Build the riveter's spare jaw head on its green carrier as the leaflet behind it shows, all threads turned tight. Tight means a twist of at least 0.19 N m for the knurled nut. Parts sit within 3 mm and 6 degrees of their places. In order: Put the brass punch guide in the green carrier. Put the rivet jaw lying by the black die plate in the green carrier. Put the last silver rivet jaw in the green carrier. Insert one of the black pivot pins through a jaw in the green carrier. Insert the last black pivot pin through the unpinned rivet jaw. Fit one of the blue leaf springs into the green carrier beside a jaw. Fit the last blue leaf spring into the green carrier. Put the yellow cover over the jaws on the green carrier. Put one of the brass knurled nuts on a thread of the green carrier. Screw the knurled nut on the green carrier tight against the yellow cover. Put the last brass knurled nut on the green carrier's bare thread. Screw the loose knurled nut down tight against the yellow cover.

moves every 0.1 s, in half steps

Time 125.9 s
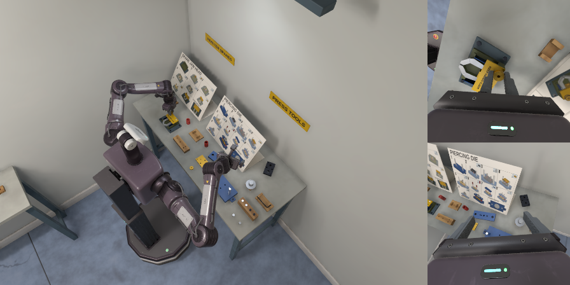C558 R534848441530573561590500456110e497822329 L432922568500600500554500584023e369826537

L499504499500606500500e506498500
L499504499500606500500e503510503
L499504499501606499500
L499504499501606499500e501504501
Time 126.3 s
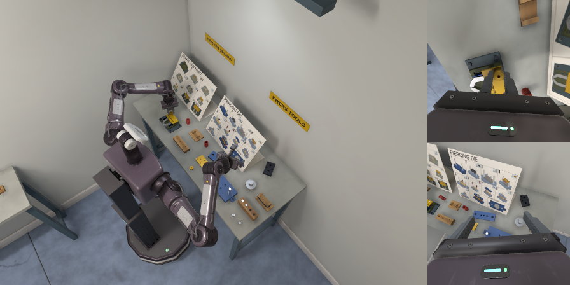C558 R534848441530573561590500456110e497821329 L432922568500600500598500521023e369826537

L499504499500606500500
L499504499500604500500e504506501
L499504499501604499500
L499504499500606500500
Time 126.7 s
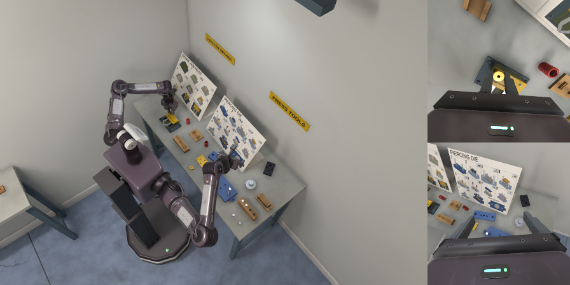C558 R533848441530573561590500456110e497822329 L432922568500600500584500446023e369826537

L499504499500606500500e504504501
L499504499500606500500
L499504499500606500500e501506501
L499504499500606500500
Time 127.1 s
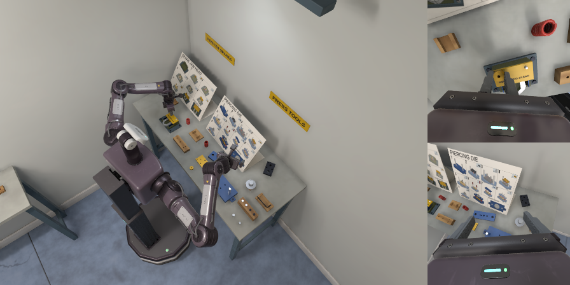C558 R534848441530573561590500456110e497822329 L432922568500600500520500402023e370826537

L499504499500606500500e501506501
L499504499500606500500
L499504499500604500500e504504501
L499504499500606500500
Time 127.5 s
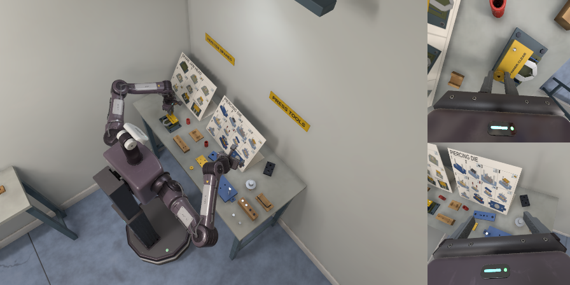C558 R534848441530573561590500456110e497822329 L432922568500600500445500416023e370826537

L499504499500598500500
L499504499500562500500
hold
hold
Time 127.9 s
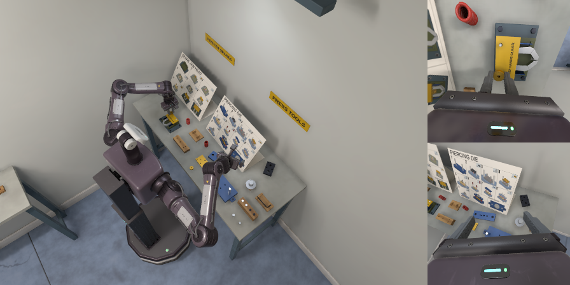C558 R534848441530573561590500456110e497822329 L432922568500600500418500442023e370824537

hold
L499500499
hold
hold
hold
L499498499
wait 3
L499498499500500500510
L499498499500500500508
hold
hold
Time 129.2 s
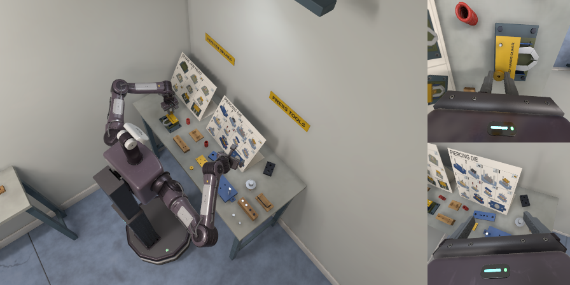C558 R534848441530573561590500456110e497822329 L432922568500600500418500442025e370824537

hold
hold
L499500499500490500500
L499502499500450500500
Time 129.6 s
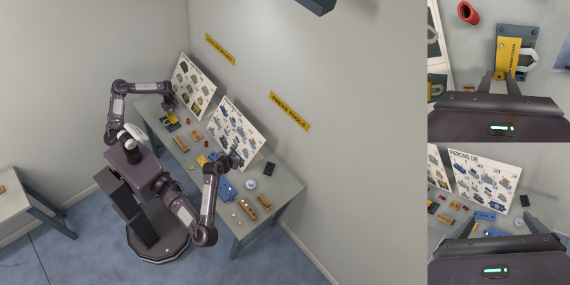C558 R534848441530573561590500456110e497822329 L432922568500600500423500436031e370824537

L497504500500412500500
L496504499500396500500
L497500497500392500500
L499498499500392500500
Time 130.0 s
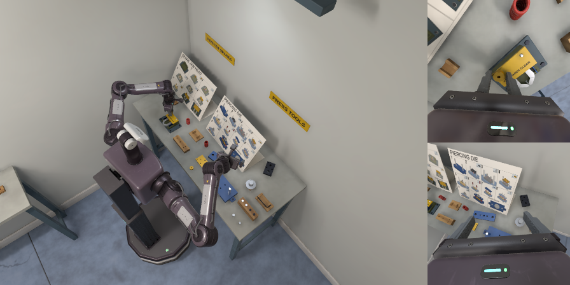C558 R534848441530573561590500456110e497822329 L432922568500600500491500400031e369829538

L499498499501392499500e500516503
L499500499501390499500
L499500499500390500500
L497498500500392500500e506498500
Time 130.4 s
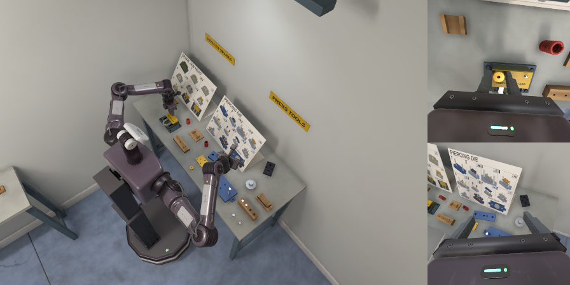C558 R533848441530573561590500456110e497822329 L432923569500600500568500426031e367833539

L499498499500392500500
L500498497500392500500e504506501
L497500497500392500500e506496500
L499498499500392500500
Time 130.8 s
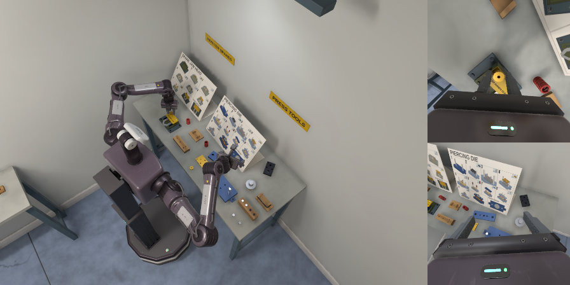C558 R534848441530573561590500456110e497822329 L432923568500600500599500489031e368832538

L499498499500390500500e506498500
L497500500500390500500
L499498499500392500500e504506501
L499498499500392500500e506496500
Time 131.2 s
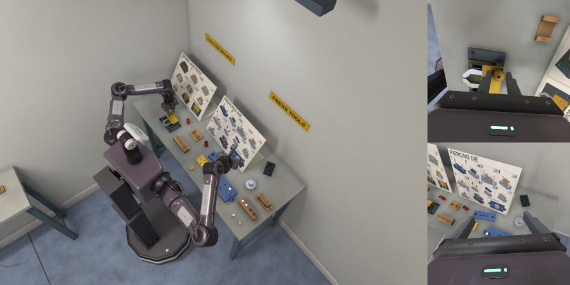C558 R534848441530573561590500456110e497822329 L432923568500600500569500573031e367832539

L499498499500392500500
L499498499500390500500e503500500
L497500500500390500500e506496500
L499498499500392500500
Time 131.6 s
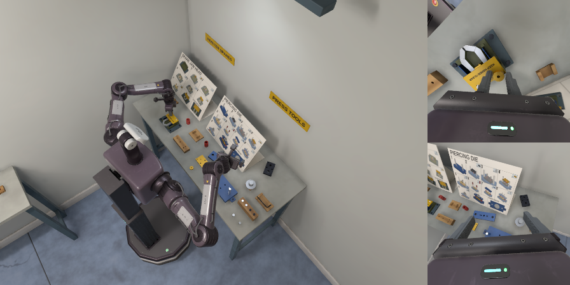C558 R534848441530573561590500456110e497822329 L432922569500600500493500600031e368832538

L499498499500392500500e506498500
L499500499500392500500
L499498499500392500500e506498500
L497500497500390500500e506494500
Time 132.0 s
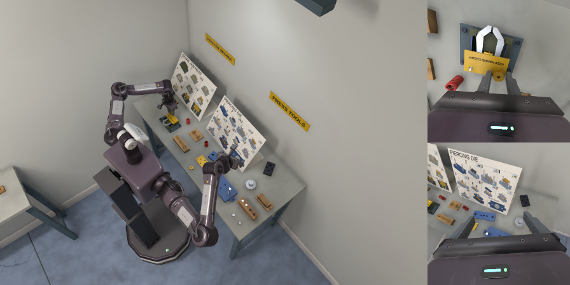C558 R534848441530573561590500456110e497822329 L432923568500600500429500571031e368832538

L499496499500402500500
L499498499500442500500
L499500499500480500500
hold
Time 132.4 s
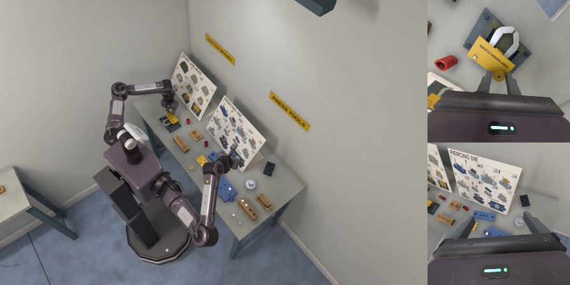C558 R534848441530573561590500456110e497822329 L432922568500600500405500531031e368832539

L499498499
L499498499500500500468
hold
hold
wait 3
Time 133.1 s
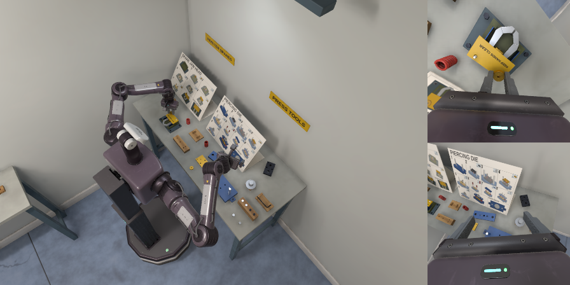C558 R533848441530573561590500456110e498822329 L432922569499600500405499531024e368832539

L499498499501510499500
L499498499500548497500
L499498499499586499500e507488498
L499498499500600500500
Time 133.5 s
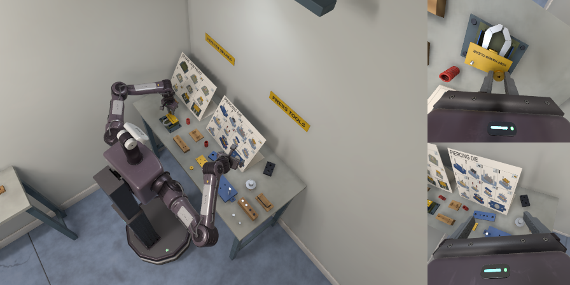C558 R534848441530573561590500456110e497822329 L432922569500600500421500561024e368831538

L499498499500602500500e508482497
L499498499500602500500
L499498499500602500500
L499498499500602500500e508484497
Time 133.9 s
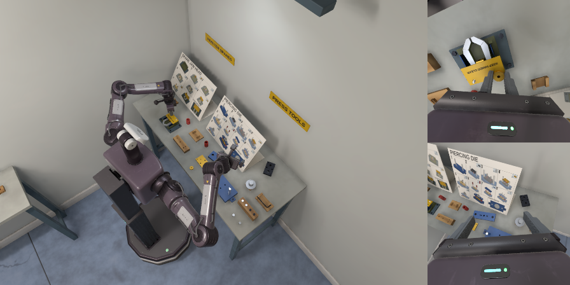C558 R534848441530573561590500456110e497822329 L432922568500600500476500597024e369828538

L499498499500602500500
L499498499500602500500e506496500
L499498499500604500500
L499498499500604500500e504504501
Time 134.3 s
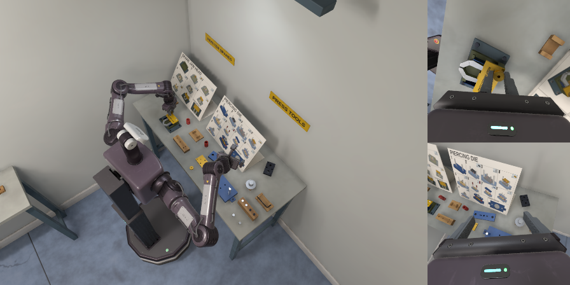C558 R534848441530573561590500456110e498822329 L432922568500600500551500586024e369826537

L499498499500602500500
L499498499500602500500e506500500
L499498499500602500500
L499498499500602500500e506500500
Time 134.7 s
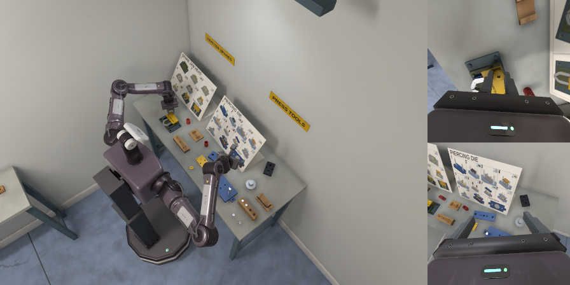C558 R533848441530573561590500456110e498822329 L432922568500600500599500516024e369825537

L499498499500604500500e504504501
L499498499500602500500
L499498499500602500500e504504501
L499498499500604500500
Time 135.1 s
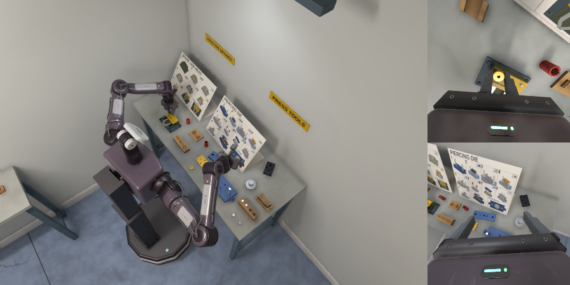C558 R534848441530573561590500456110e498822329 L432923568500600500582500442024e369826537

L499498499500604500500e504504501
L499498499500602500500
L499498499500602500500e506500500
L499498499500602500500
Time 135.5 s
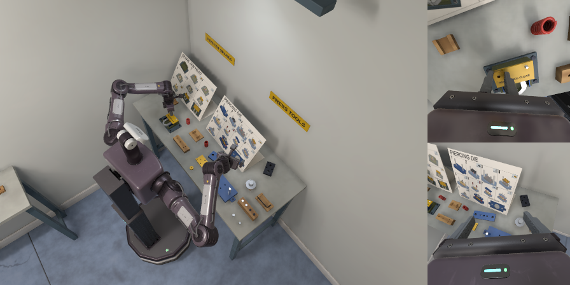C558 R533848441530573561590500456110e498822329 L432923568500600500517500402024e369826537

L499498499500602500500e507504501
L499498499501602499500
L499498499500602500500
L499498499500604500500
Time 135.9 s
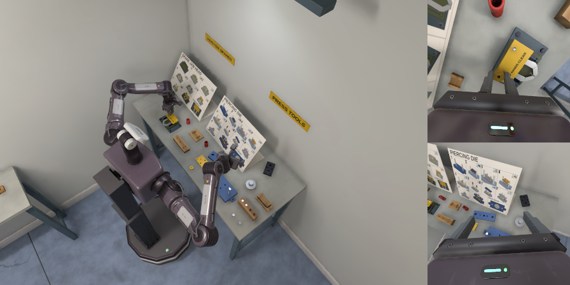C558 R533848441530573561590500456110e498822329 L432923569500600500444500417024e370825537

L499498499500594500500
L499498499500556500500
hold
hold
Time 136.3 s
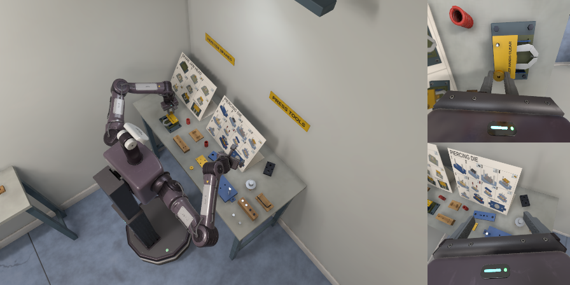C558 R534848441530573561590500456110e498822329 L432923569500600500414500450024e371823537

L499498499500500500510
L499498499500500500508
hold
hold
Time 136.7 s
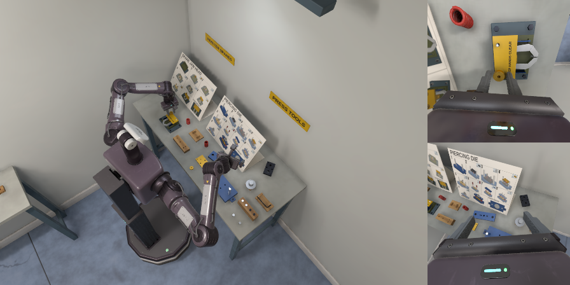C558 R534848441530573561590500456110e498822329 L432923569500600500414500450034e371823537

hold
L499500499500472500500
L499500499500430500500
L497500497500406500500
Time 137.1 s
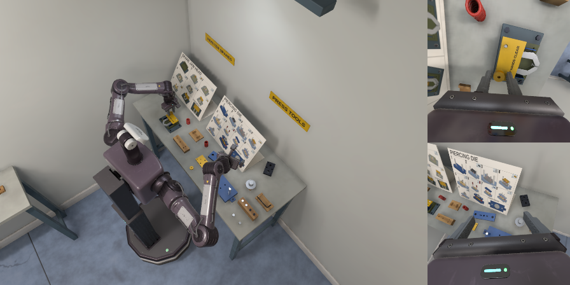C558 R534848441530573561590500456110e498822329 L432923568500600500435500424033e370824537

L497498500501400499500
L497498500500398500500
L499498499500398500500
L499500499500398500500
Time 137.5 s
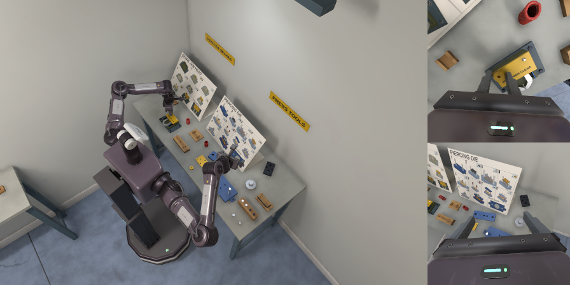C558 R534848441530573561590500456110e498822329 L432922569500600500507500400032e369829538

L499500499500398500500
L497498497500398500500
L497498497500398500500e501510501
L499498499500398500500e506498500
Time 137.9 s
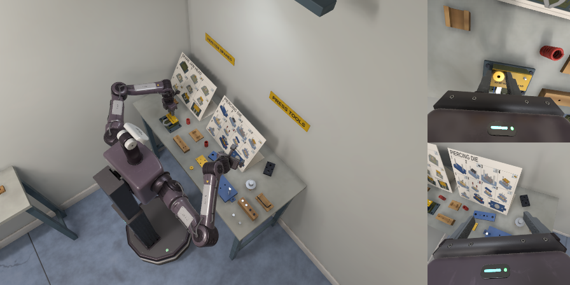C558 R533848441530573561590500456110e498822329 L432923568500600500575500434032e367832538

L499498499500398500500
L499498499500398500500e504504501
L499500499500398500500e506496500
L499500499500398500500
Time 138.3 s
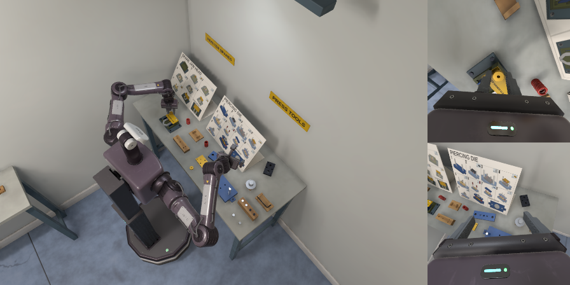C558 R534848441530573561590500456110e498822329 L432923568500600500600500505032e367832538

L499498499500398500500e504506501
L497498500500398500500e506496500
L499498499500398500500
L499498499500398500500e506500500
